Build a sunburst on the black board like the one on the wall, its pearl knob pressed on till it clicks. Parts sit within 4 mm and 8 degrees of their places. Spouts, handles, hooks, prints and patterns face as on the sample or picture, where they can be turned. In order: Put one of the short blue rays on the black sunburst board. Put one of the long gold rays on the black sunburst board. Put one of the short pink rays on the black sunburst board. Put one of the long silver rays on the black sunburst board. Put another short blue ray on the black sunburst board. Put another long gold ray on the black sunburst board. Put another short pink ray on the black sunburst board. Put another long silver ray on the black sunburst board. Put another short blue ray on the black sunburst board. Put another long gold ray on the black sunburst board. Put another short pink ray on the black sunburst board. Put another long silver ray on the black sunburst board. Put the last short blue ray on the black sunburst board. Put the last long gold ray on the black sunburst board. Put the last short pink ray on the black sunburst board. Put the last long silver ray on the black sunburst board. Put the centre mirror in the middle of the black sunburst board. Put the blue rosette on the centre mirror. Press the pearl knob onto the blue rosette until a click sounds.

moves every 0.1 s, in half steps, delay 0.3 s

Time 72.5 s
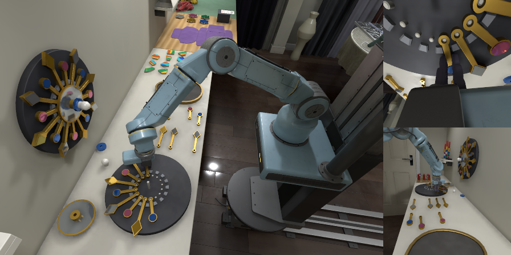C547 R468672354499600500403499475009e524574390

R500504500500500500510
R500504500500500500508
hold
hold
R500496500
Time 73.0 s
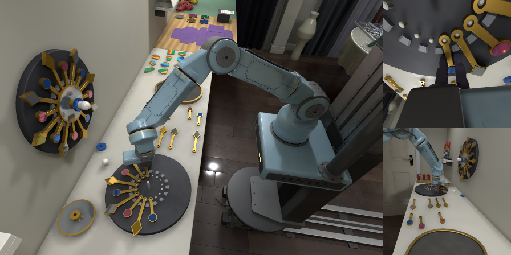C547 R468673354499600500403499475017e525574389

R504486501
R503474507500502500500
R501468516500504500500
R498470540500510500500
R495476575500518500500
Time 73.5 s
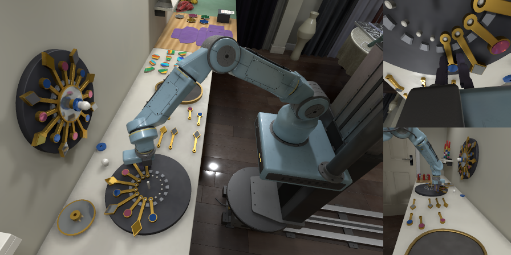C547 R469671354499600500403499475017e525574390

R494486603500524498500
R493494617500528498500
R493502619500528500500e508494571
R493510615500528500500
R493518596500524500500
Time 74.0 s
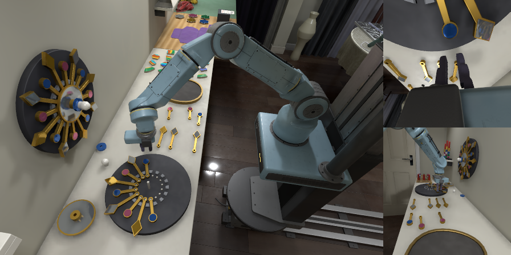C547 R468665373499600500400499490017e528567399

R495526568500518500500
R498530540500510500500
R500526518
R499518504
R500510500
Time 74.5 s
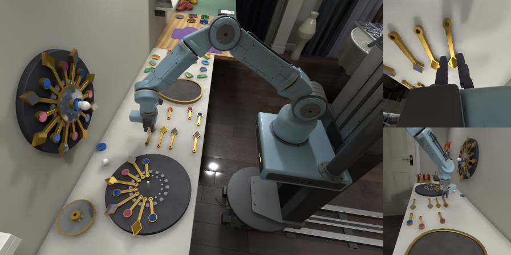C547 R466669398499600500401499512017e529568414

hold
hold
hold
R498508500
R496516499
R496520499502502500500
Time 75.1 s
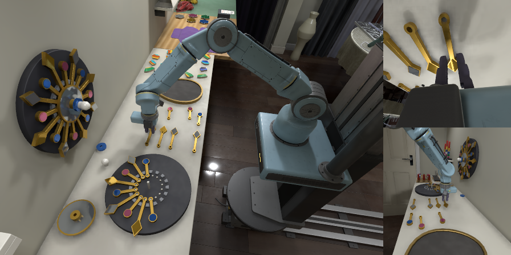C547 R467673399499600500401499512017e528571415

R498518500
R500512500
R500508502500500500483
hold
hold
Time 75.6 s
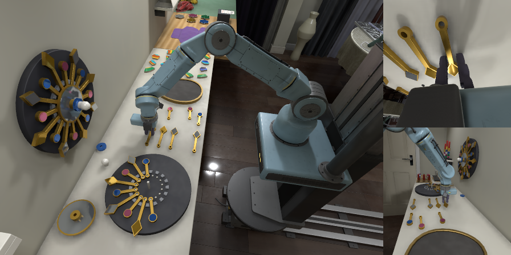C547 R466676399499600501401499513017e526573414

hold
hold
hold
R500496500
R500484500
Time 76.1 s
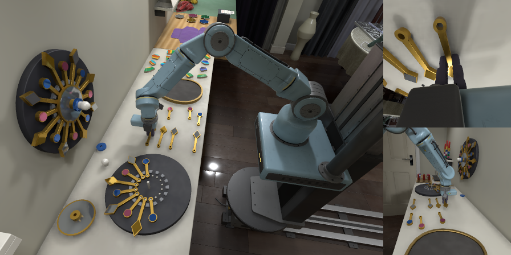C547 R466677399499600501401499513009e526574414

R501466494
R508450471
R516442442
R524456411
R532476388
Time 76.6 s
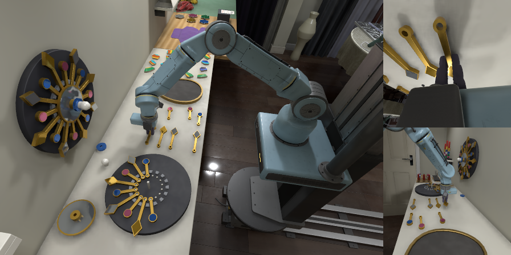C547 R466674399499600501401499513009e527572414

R534494382
R532502388
R526510409
R520516433
R509518463
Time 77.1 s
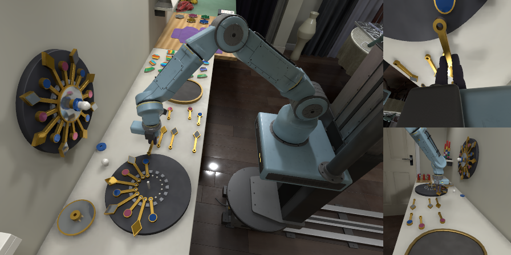C547 R473665374499600501401499513009e531563400

R506516481
R501510494
R500506500
hold
hold
